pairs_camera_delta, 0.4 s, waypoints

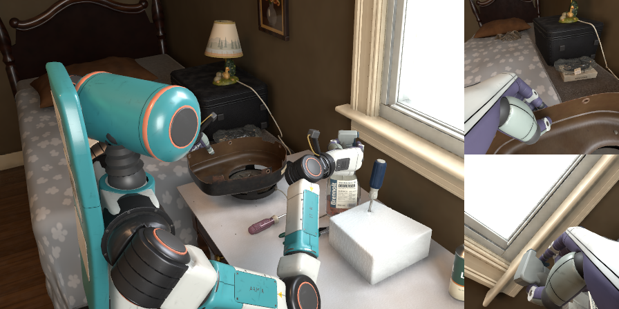R 314 -30 1315, 19 -39 90, 98 14 -15, 19, tips 14 20 122, 15 76 123, 7 32 70, -8 29 64, -17 31 57. L -74 -13 1623, 53 59 60, 48 38 -79, 1, tips 15 -41 121, 21 -58 122, 4 -55 123, -13 -55 119, -27 -56 107. Camera 1556, -7 -88 -46

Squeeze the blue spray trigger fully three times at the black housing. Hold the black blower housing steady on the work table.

R: position x=-27 y=-14 z=-17 rotation rx=-0.4 ry=-10.6 rz=-0.9 grip=-16 thumb thumb_x=+3 thumb_y=+9 thumb_z=-2 index index_x=+1 index_y=-11 index_z=-1 middle middle_x=+0 middle_y=+0 middle_z=+1 ring ring_x=-1 ring_y=+0 ring_z=-2 little little_x=+0 little_y=+0 little_z=+0 | L: position x=+0 y=+0 z=+0 rotation rx=+0.0 ry=+0.0 rz=-0.1 grip=-1 thumb thumb_x=+1 thumb_y=-9 thumb_z=-4 index index_x=+0 index_y=+0 index_z=+0 middle middle_x=+0 middle_y=+6 middle_z=-3 ring ring_x=+0 ring_y=+2 ring_z=-1 little little_x=+0 little_y=-1 little_z=+0
